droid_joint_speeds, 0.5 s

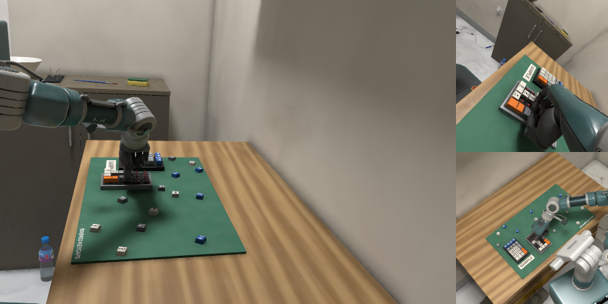R joints 88 47 -104 103 118 -51 -59, 460 -55 31, -1 1 -100, -18 98 1, 4, tips 18 33 106, 18 60 108, 6 44 65, -10 41 58, -21 41 52. Torso joints 646. Base. Camera 634 -1065 463, 8 95 -32, 99 -5 9

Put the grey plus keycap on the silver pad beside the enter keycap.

[0.02, 0.01, 0.01, 0.01, 0.01, -0.02, 0.01, 0.91, -0.001, -0.012, 0.005, -0.001, 0.014, 0.005, 0.000, 0.001, 0.001, 0.000, -0.001, -0.001, 0.000, 0.000, 0.000, 0.000, 0.000, 0.000, 0.000]
